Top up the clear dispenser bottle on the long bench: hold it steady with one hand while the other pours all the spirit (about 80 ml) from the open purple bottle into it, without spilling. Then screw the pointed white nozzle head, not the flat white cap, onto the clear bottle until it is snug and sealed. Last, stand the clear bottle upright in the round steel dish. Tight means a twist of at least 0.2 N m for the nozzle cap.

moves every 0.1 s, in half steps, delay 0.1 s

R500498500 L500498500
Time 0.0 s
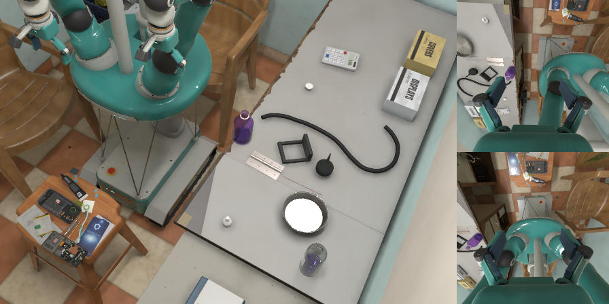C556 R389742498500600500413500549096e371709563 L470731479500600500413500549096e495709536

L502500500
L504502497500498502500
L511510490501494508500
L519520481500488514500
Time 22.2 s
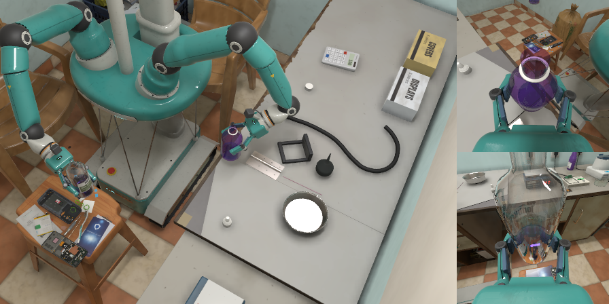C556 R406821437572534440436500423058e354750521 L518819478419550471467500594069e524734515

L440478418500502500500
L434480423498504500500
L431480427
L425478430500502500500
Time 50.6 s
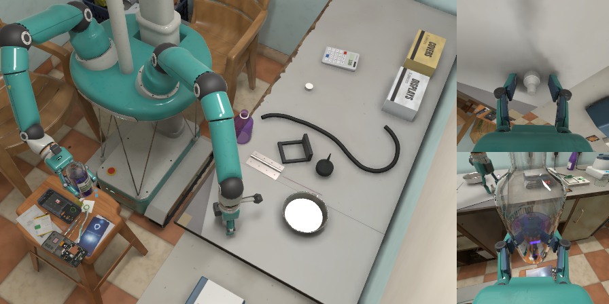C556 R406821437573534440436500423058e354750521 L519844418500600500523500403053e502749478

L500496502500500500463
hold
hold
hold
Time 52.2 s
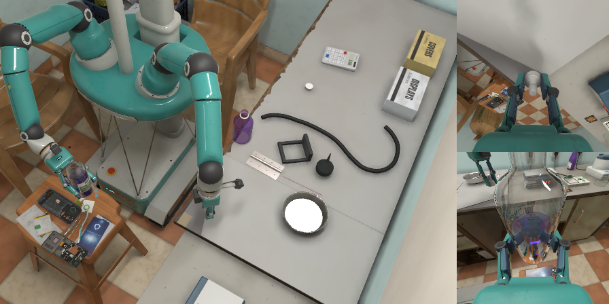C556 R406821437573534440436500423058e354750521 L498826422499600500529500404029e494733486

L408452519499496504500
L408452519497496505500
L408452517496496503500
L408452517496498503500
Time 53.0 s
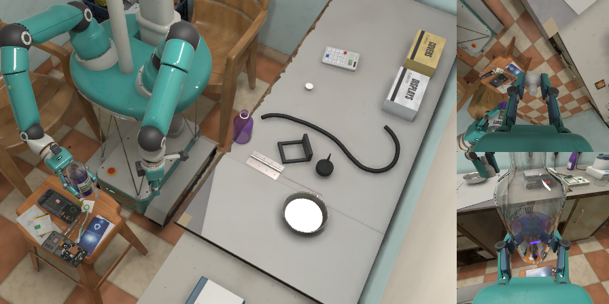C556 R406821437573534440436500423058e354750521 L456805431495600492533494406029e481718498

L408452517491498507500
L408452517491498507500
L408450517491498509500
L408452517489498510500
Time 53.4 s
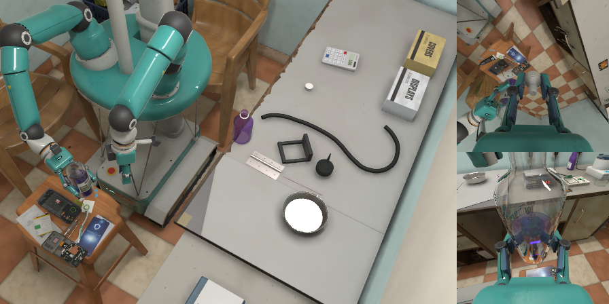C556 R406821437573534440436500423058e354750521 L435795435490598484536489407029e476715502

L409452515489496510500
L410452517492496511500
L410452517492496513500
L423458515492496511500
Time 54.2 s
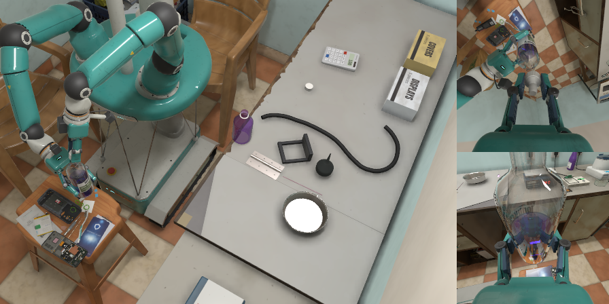C556 R406821437573534440436500423058e354750521 L406780440479594474542484411029e468712506

hold
hold
hold
hold
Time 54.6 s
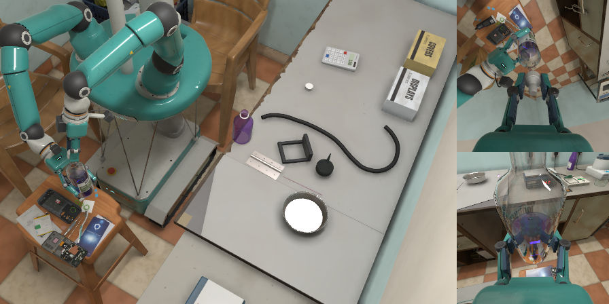C556 R406821437573534440436500423058e354750521 L405780440479594473542484411029e468712506

hold
hold
hold
L500504502
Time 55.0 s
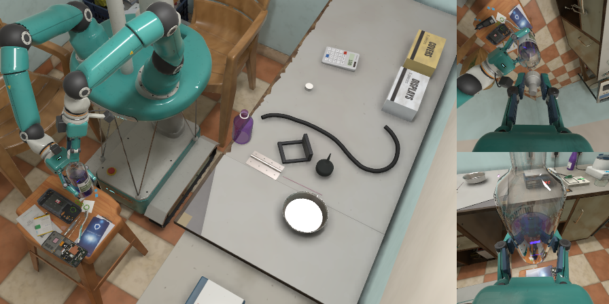C556 R406821437573534440436500423058e354750521 L405780440479594473542484411029e468712506

L500514502500502500500
L501526504
L499532504
L498528502
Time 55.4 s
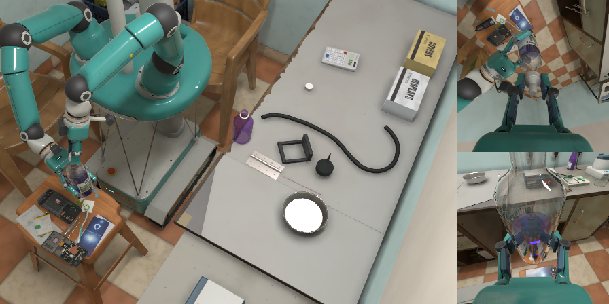C556 R406821437573534440436500423058e354750521 L405785441478594474541484410029e468712505

L498518500
L495508495
L493502491
L493500491502500498500
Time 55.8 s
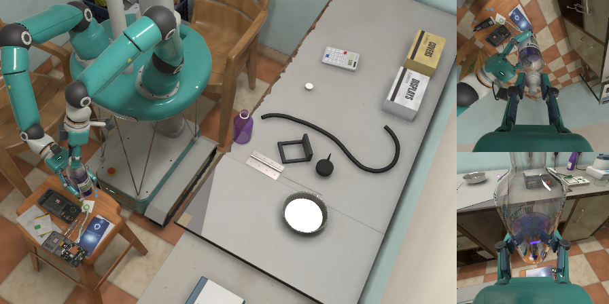C556 R406821437572534440436500423058e354750521 L404789439479594474541484410029e466714503

L493500491505500495500
L495498493513500490500
L495500493520500485500
L495500493522500483500
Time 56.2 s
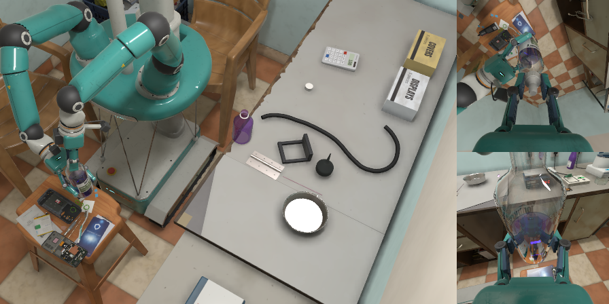C556 R405821436572534440436502423058e354750521 L403789438487598484540491409029e460717498

L495500495522500483500
L496500499518500485500
L498502502514500488500
L501504504
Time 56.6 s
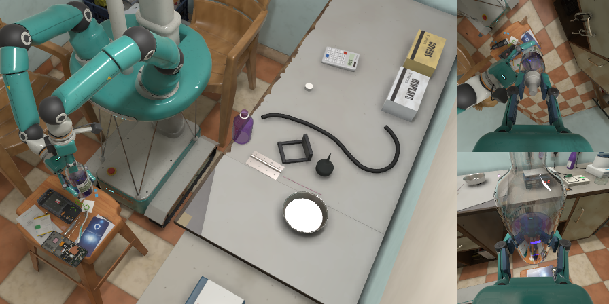C556 R405821436573534440436501423058e354750521 L402790438499600499540499408029e451723491

L503506506
L505502505500500500500
L503500504
hold
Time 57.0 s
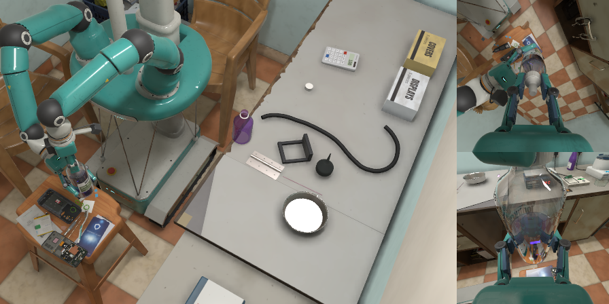C556 R406821437573534440436500423058e354750521 L403791438500600500540500408029e451723491

hold
hold
L500498502500522500500
L500500502500546500500
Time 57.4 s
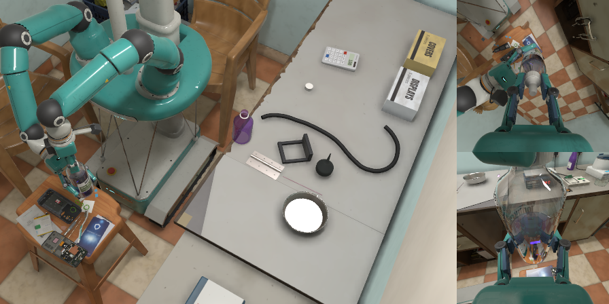C556 R406821437573534440436500423058e354750521 L403791438500600500533500406029e451723491

L500500502500568500500
L501500504500588500500
L501498504500596500500
L501500504500598500500
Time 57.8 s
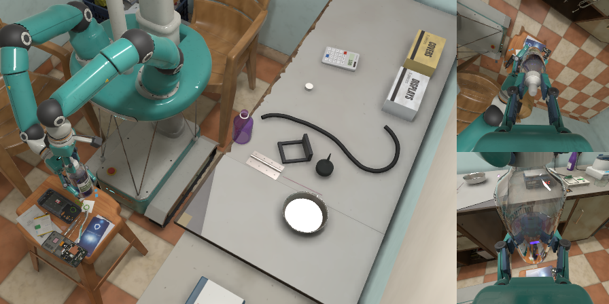C556 R406821437573533440436500423058e354750521 L403791438500600500472499404029e451723491

L501500504500598500500
L503500504500598500500
L502500502500598500500
L502500502500598500500
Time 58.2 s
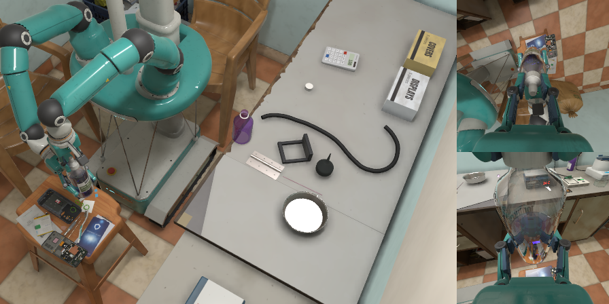C556 R406821437572534440436499423058e354750521 L403792439500600500419500441029e452723491

L502500502500598500500
L503500504500598500500
L503500504500596500500
L502500502498596500500
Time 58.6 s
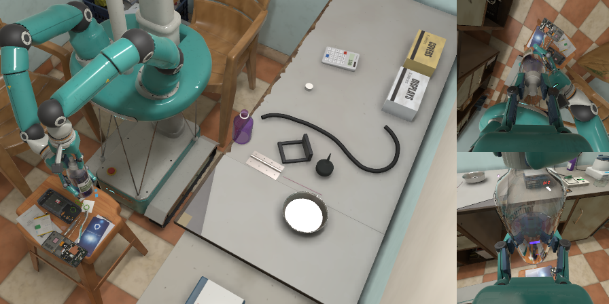C556 R406821437572534440436499423058e354750521 L403792439500600500402500521029e452723491

L502500502500598500500
L502500502500598500500
L502500502500598500500
L502500502500598500500
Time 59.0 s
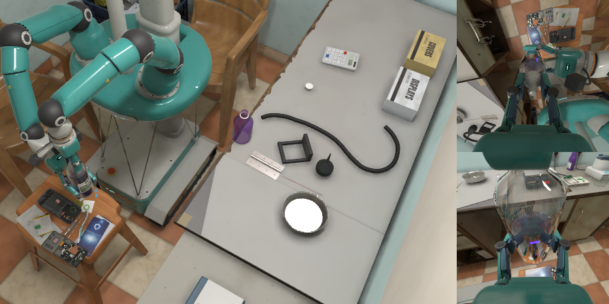C556 R406821437572534440436499423058e354750521 L403792439500600500435500576029e452723491

L502500502500598500500
L502500500500598500500
L502500500500598500500
L502500500500596500500
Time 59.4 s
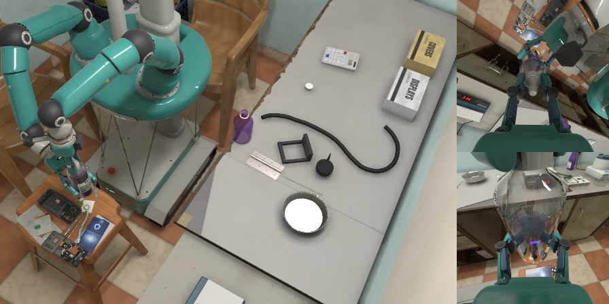C556 R406821437572535440436499423058e355750521 L403792438500600500505500600029e452723491

L502500502500596500500
L502500502500598500500
L500500500500598500500
L500500500500598500500
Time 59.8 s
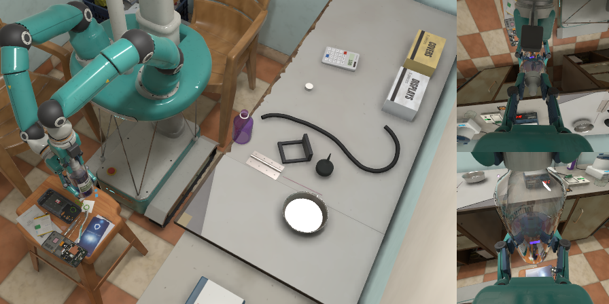C556 R406822437572535440436499423058e355750521 L403792438500600500572500570029e452723491

L500500500500598502500
L500500502500598502500
L500500502500598500500
L500500502500594500500
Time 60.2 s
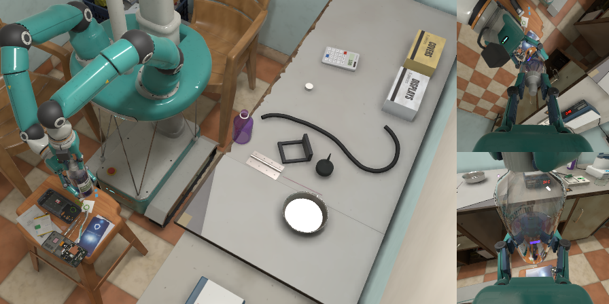C556 R406822437572534440436500423058e354750521 L403792438500600500600499492029e451723491

L500500500500576502500
L500500500500554502511
L500498502500530500500
hold
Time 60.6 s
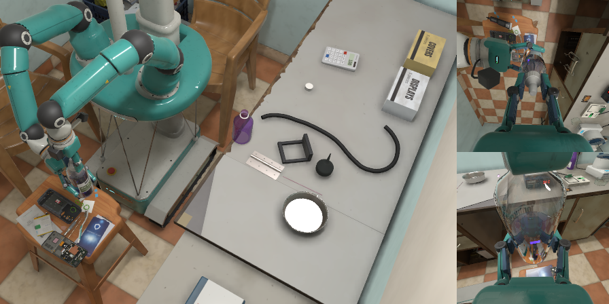C556 R406821437573534440436500423058e354750521 L403792438500600500587500451033e451724491

hold
L502498500500496502500
L502496500500482502500
L502496502500464500500
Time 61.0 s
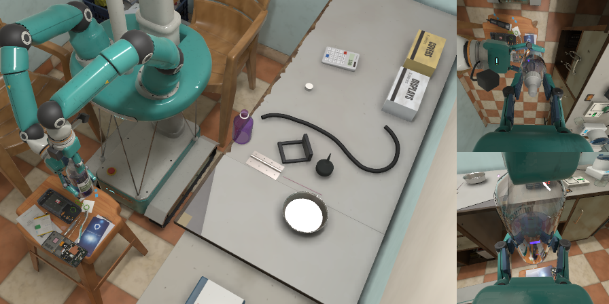C556 R406821437573534440436500423058e354750521 L403792438500600500590500456040e451724491

L502496502500442500500
L500496502500424500500
L502496502500418500500
L502496502500418500500
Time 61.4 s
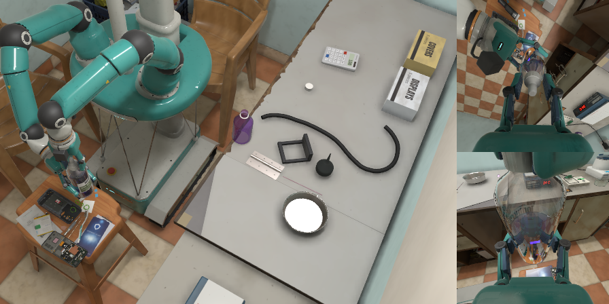C556 R406821437573534440436500423058e354750521 L403792438500600500600500507040e451723491

L502496502500416500500
L500496502500420500500
L500496502500436500500
L500496502500454500476
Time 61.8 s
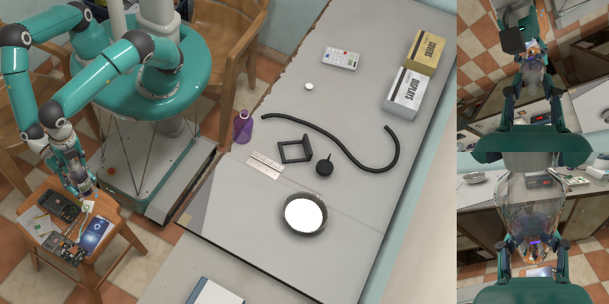C556 R406821437573534440436500423058e354750521 L403792438500600500579500561040e452723491

L502496502500476500500
L502498502500492500500
hold
hold
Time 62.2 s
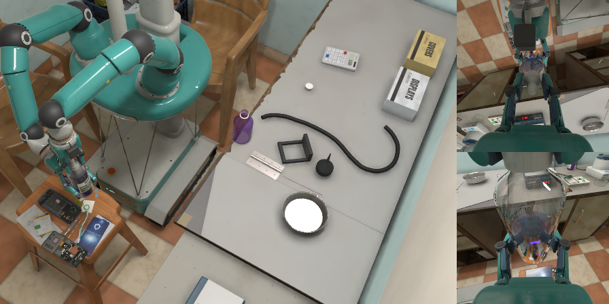C556 R406821437572534440436500423058e354750521 L404792438500600500572500570029e452723491

L500496502
L500496502500502500500
L500496502500514500500
L500498502500528500500
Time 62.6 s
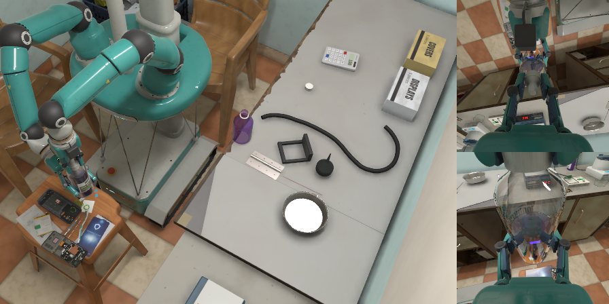C556 R406821437572534440436500423058e354750522 L404792438500600500575500566029e452723491

L500498502500544500500
L500498502500558500500
L500496502500562500500
L500496502500562500500
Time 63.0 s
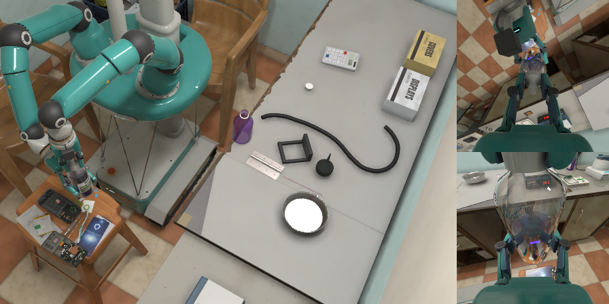C556 R406821437572534440436499423058e354750522 L403792438500600500595500532029e452723491

L500498502500564500500
L500498502500566500500
L500498502500566500500
L501498504500562498500
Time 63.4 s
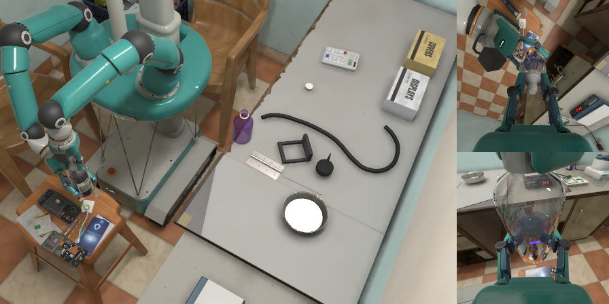C556 R405821437572534439436499423058e354750522 L403792438499600500600501490029e452724491

L500496502498550498500
L500496502500538500500
L500496502500522500500
hold
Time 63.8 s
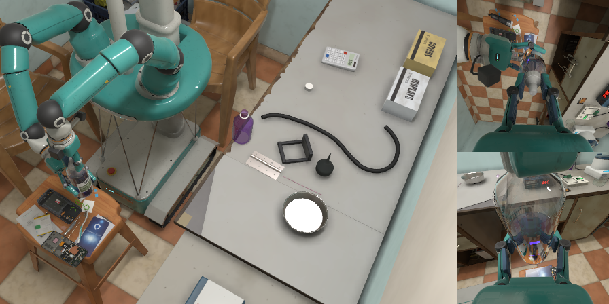C556 R406821436572534439436500424057e355750522 L403792438500600500591500458029e451724491

hold
L502498502
L502498502500504502500
L502496502500512500500
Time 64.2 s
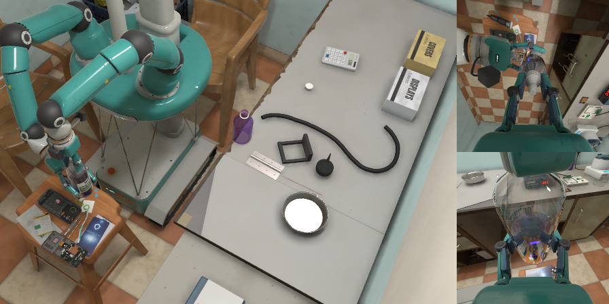C556 R406821437572534439436499423057e354750522 L403792438500600500591500458029e451723491

L500496502500520500500
L500498502500522500500
L500498500500520500500
L500496500498512500500
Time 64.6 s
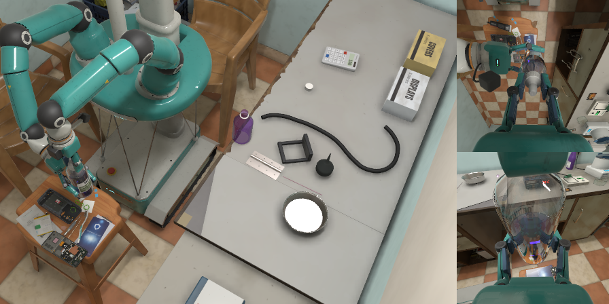C556 R405821436572534440436500423057e354750521 L403792438500600500584500446029e451724491

L500496502498506500500
hold
hold
L500498500500502500528
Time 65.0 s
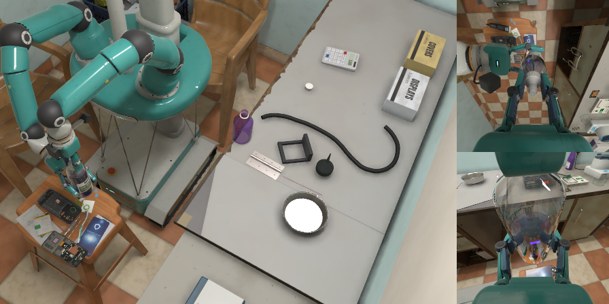C556 R405821436572534439435500424057e355750522 L403792438500600500583500444028e451723491

hold
hold
hold
hold
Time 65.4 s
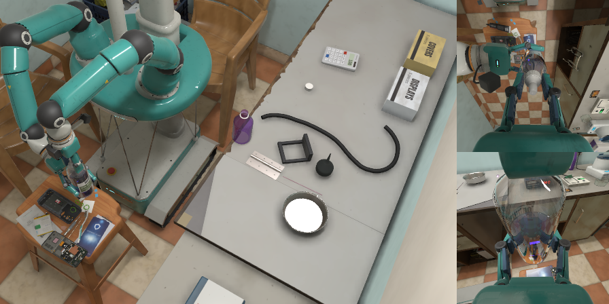C556 R406821437573534440436500423057e354750521 L403792438500600500583500444045e451724491

hold
hold
L502494502
L502490502
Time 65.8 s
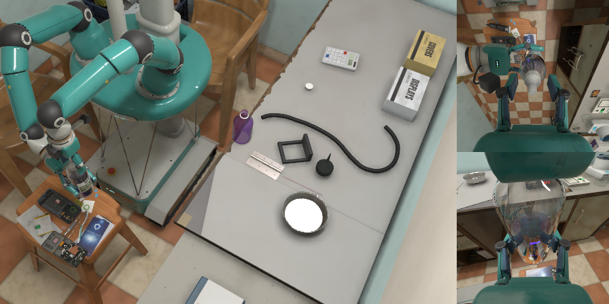C556 R406821437573534440436500423057e354750521 L403792438500600500583500444056e451723491

L500480502
L500470502498496500500
L502464502490486501500
L506462501484476502540
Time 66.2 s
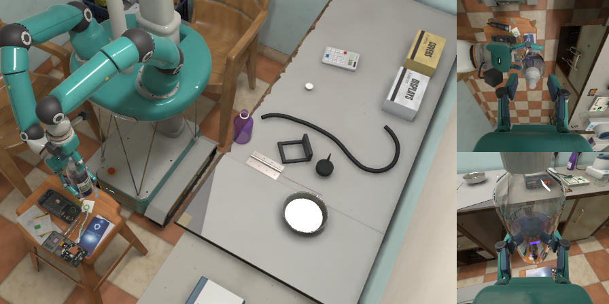C556 R406821437573534440436500423057e354750521 L403787438500600497585498448056e452722493

L508468503477464507500
L510478501471454512500
L510484501469448521500
L510488503469446527500
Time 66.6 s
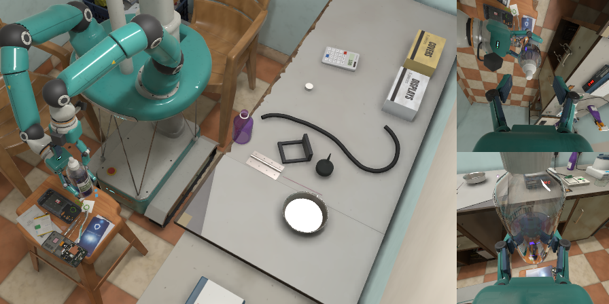C556 R406821437573534440436500423057e354750521 L405782438494597475598500479089e460715501

L511490505475448534500
L508490503477450540500
L510494503482452543500
L508498503488454546500
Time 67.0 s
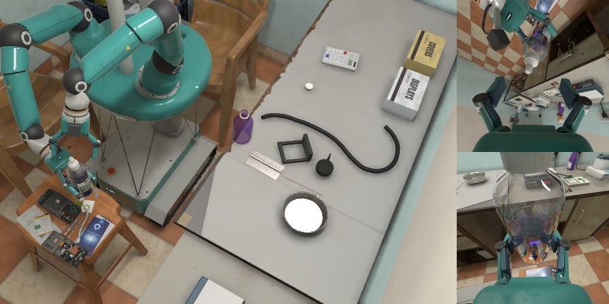C556 R406821437573534440436500423057e354750521 L407781438483589457596524511096e468711508

L509502505495456551500
L511504505500458553500
L511506505504462554500
L509508505506468556500
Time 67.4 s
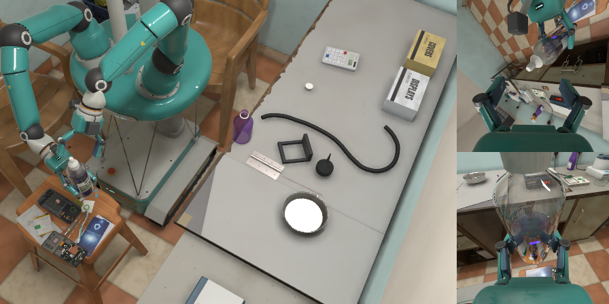C556 R406821437573534440436500423057e354750521 L409782439466577446571558539096e477709514

L509512507508480553500
L511514508509490551500
L513514508511494549500
L511514508511494549500
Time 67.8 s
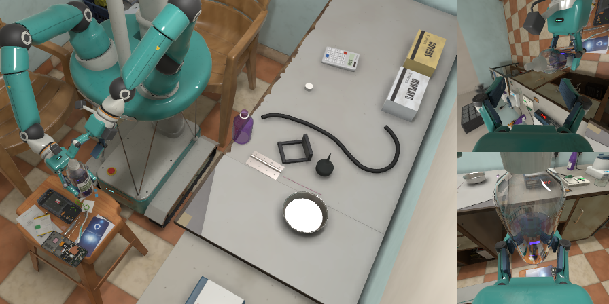C556 R406821437573534440436500423057e354750521 L412786440443561446533578553096e484710517

L511516508519492548500
L511520506529488548500
L509526507539486547500
L507532505545486546500
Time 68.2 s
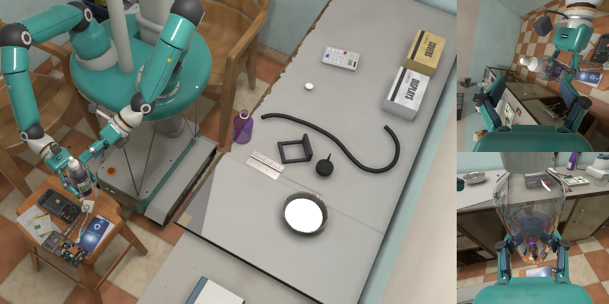C556 R406821437572534440436500423057e354750521 L414791442427549452499570572096e485712512

L507540505549486543500
L507544505552486541500
L507544505552488539500
L507542505550490537500
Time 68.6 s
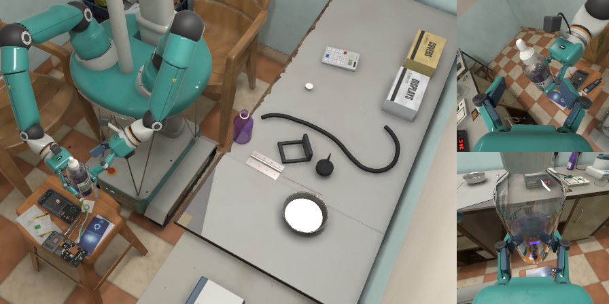C556 R406821437572534440436500423057e354750521 L415801443417541462474532591096e485718500

L505534505543492530500
L505524503534494523500
L503514504520498515500
L502506502509500507500
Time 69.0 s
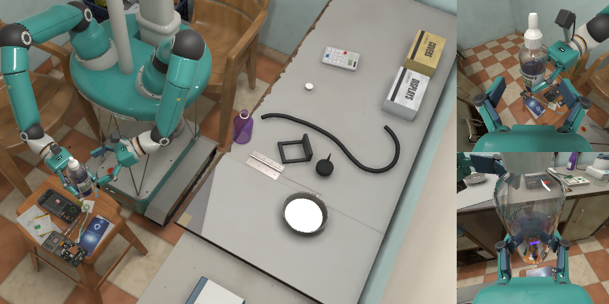C556 R406821437572534440436500423057e354750521 L416807443412534468466502594096e487724492

L500500502504500501500
hold
hold
hold
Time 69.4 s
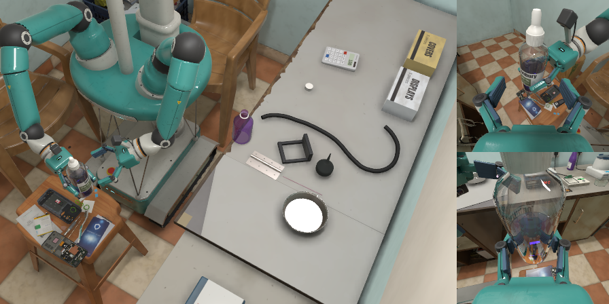C556 R406821437573534440436500423057e354750521 L416808443411534469466500594096e487725492

L493498497
L483500494498498500500
L468502488
L457502484
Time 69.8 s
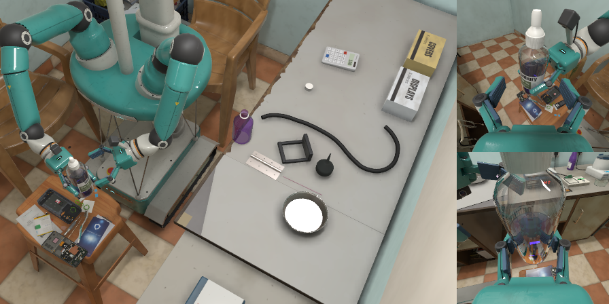C556 R406821437572534440436500423057e354750521 L412808442412534468466500594096e484726490

L453502483500498500500
L453502485
L466500489
L479498493
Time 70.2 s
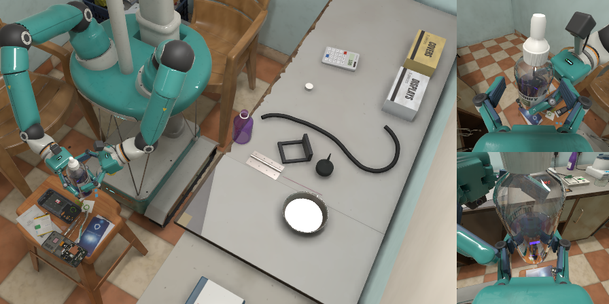C556 R406821437572534440436500423057e354750521 L402809438412534467465500594096e478728486

L489496495
hold
hold
L502496502500500500460
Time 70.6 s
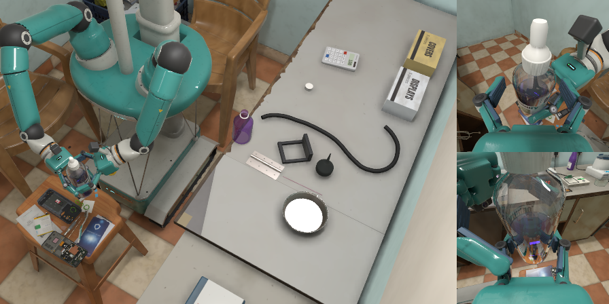C556 R406821437573534440436500423057e354750521 L401809437412534467465500594096e477728485

L502498502500500500460
L500498502498500500460
L500498502498500500460
L500496502500500500462
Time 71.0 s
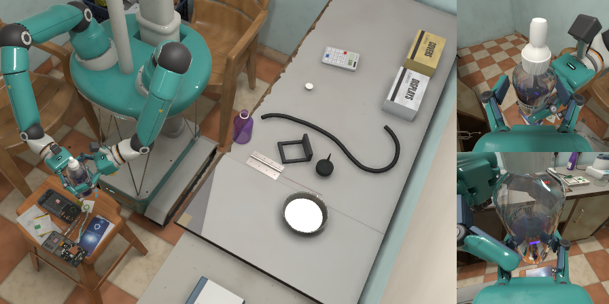C556 R406821437573534440436500423057e354750521 L401809437412534467465501594073e477728485

hold
hold
hold
hold
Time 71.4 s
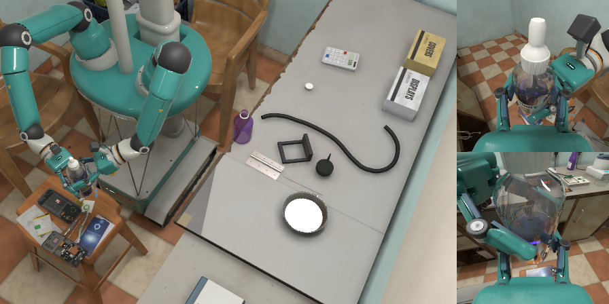C556 R406821437573534440436500423057e354750521 L401809438412534467465501594059e477728485

hold
R500498502500500500532
hold
hold
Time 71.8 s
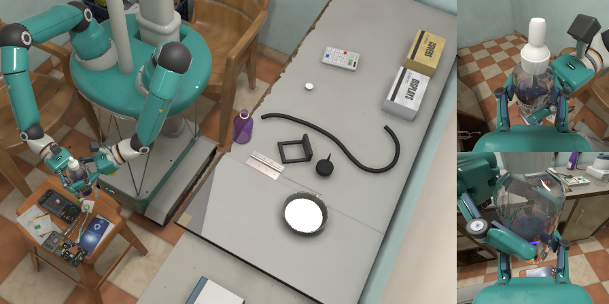C556 R406821437573534440436500423060e354750521 L401809438412534467465500594059e477728485

hold
hold
hold
R497496505
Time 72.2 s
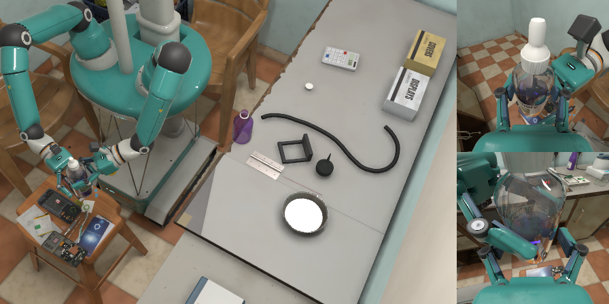C556 R406821437573534440436500423090e354750521 L401809437412534467465501594059e477728485

R488496512
R473496522 L502496500
R457498535 L504496497500498500500
R447498542 L513496490500496500500
